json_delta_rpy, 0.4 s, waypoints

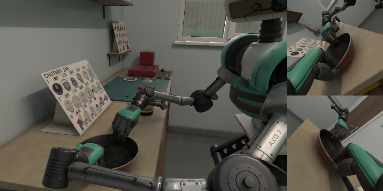R 521 47 837, 26 34 -90, 21 90 39, 0, tips 15 41 124, 20 53 126, 4 52 125, -13 55 121, -27 53 108. L 554 254 839, 15 -35 -92, 7 94 -34, 0, tips 16 -41 124, 23 -53 126, 3 -53 125, -11 -55 120, -27 -58 109. Base. Camera 339 709 1244, 15 -94 -32, -99 -17 3

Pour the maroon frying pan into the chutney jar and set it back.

{"right": {"position": {"x": -0.1, "y": -0.4, "z": 0.6}, "rotation": {"roll": -0.1, "pitch": 0.1, "yaw": -0.2}, "thumb": {"thumb_x": 0.0, "thumb_y": -1.2, "thumb_z": 0.1}, "index": {"index_x": 0.1, "index_y": 2.1, "index_z": 0.2}, "middle": {"middle_x": 0.1, "middle_y": 1.0, "middle_z": 0.0}, "ring": {"ring_x": -0.2, "ring_y": 2.1, "ring_z": 0.0}, "little": {"little_x": 0.0, "little_y": 2.0, "little_z": 0.0}}, "left": {"position": {"x": -0.1, "y": 0.3, "z": 0.4}, "rotation": {"roll": 0.1, "pitch": 0.0, "yaw": 0.1}, "thumb": {"thumb_x": 0.0, "thumb_y": 1.2, "thumb_z": 0.1}, "index": {"index_x": 0.2, "index_y": -1.0, "index_z": 0.0}, "middle": {"middle_x": 0.0, "middle_y": -1.1, "middle_z": 0.1}, "ring": {"ring_x": 0.0, "ring_y": -1.9, "ring_z": 0.0}, "little": {"little_x": 0.0, "little_y": -2.0, "little_z": 0.0}}, "base": {"forward": 0.0, "left": 0.2, "turn_left": 0.0}}
